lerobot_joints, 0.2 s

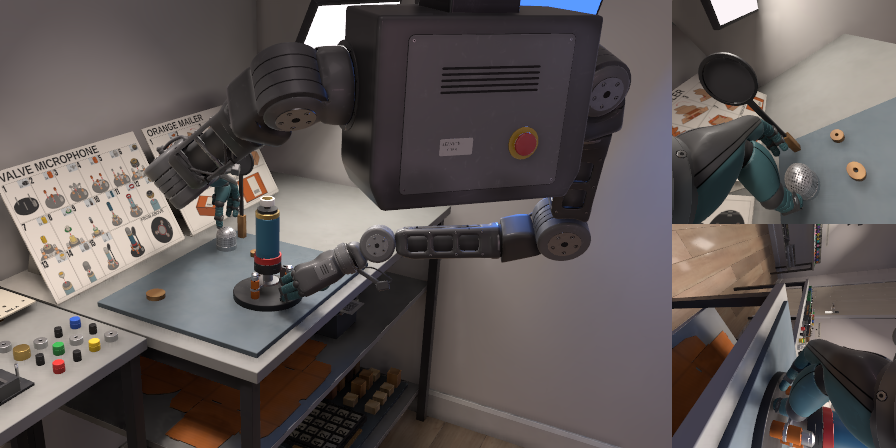R joints 16 16 -70 93 37 -25 -81, 356 169 37, 67 40 -62, -50 87 2, 5, tips 14 33 124, 15 61 125, 6 44 74, -10 40 66. L joints 46 29 -46 57 60 -48 -19, 692 247 93, 0 1 -100, -86 51 0, 65, tips 15 -7 125, 24 -87 126, 6 -87 125, -10 -40 66. Torso joints 502. Base. Camera -975 498 738, 89 -28 -37, -29 -96 3
{"right_j1.pos": 16.3, "right_j2.pos": 16.2, "right_j3.pos": -69.8, "right_j4.pos": 93.5, "right_j5.pos": 36.6, "right_j6.pos": -24.6, "right_j7.pos": -81.4, "right_grip.pos": 5, "right_thumb_x.pos": 14.3, "right_thumb_y.pos": 32.7, "right_thumb_z.pos": 124.0, "right_index_x.pos": 15.5, "right_index_y.pos": 60.6, "right_index_z.pos": 125.2, "right_middle_x.pos": 6.5, "right_middle_y.pos": 44.0, "right_middle_z.pos": 74.2, "right_ring_x.pos": -10.1, "right_ring_y.pos": 40.1, "right_ring_z.pos": 66.4, "left_j1.pos": 46.2, "left_j2.pos": 28.5, "left_j3.pos": -46.2, "left_j4.pos": 57.3, "left_j5.pos": 59.9, "left_j6.pos": -48.1, "left_j7.pos": -19.1, "left_grip.pos": 67, "left_thumb_x.pos": 14.8, "left_thumb_y.pos": -7.2, "left_thumb_z.pos": 124.6, "left_index_x.pos": 23.8, "left_index_y.pos": -86.8, "left_index_z.pos": 125.6, "left_middle_x.pos": 6.1, "left_middle_y.pos": -86.7, "left_middle_z.pos": 125.5, "left_ring_x.pos": -9.7, "left_ring_y.pos": -40.3, "left_ring_z.pos": 66.1, "t1.pos": 501.9, "forward.pos": 0.0, "left.pos": 0.0, "turn_left.pos": 0.0}

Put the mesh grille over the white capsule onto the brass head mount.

{"right_j1.pos": 16.4, "right_j2.pos": 16.3, "right_j3.pos": -70.1, "right_j4.pos": 92.3, "right_j5.pos": 36.9, "right_j6.pos": -24.9, "right_j7.pos": -81.4, "right_grip.pos": 6, "right_thumb_x.pos": 21.4, "right_thumb_y.pos": 30.7, "right_thumb_z.pos": 125.0, "right_index_x.pos": 16.6, "right_index_y.pos": 56.9, "right_index_z.pos": 124.3, "right_middle_x.pos": 6.4, "right_middle_y.pos": 43.9, "right_middle_z.pos": 73.5, "right_ring_x.pos": -10.1, "right_ring_y.pos": 40.1, "right_ring_z.pos": 66.5, "left_j1.pos": 45.6, "left_j2.pos": 26.6, "left_j3.pos": -46.1, "left_j4.pos": 53.1, "left_j5.pos": 60.7, "left_j6.pos": -45.6, "left_j7.pos": -22.1, "left_grip.pos": 68, "left_thumb_x.pos": 14.9, "left_thumb_y.pos": -6.6, "left_thumb_z.pos": 124.5, "left_index_x.pos": 23.8, "left_index_y.pos": -87.1, "left_index_z.pos": 124.8, "left_middle_x.pos": 6.1, "left_middle_y.pos": -86.9, "left_middle_z.pos": 125.5, "left_ring_x.pos": -9.7, "left_ring_y.pos": -40.3, "left_ring_z.pos": 66.2, "t1.pos": 501.1, "forward.pos": 0.0, "left.pos": 0.0, "turn_left.pos": 0.0}
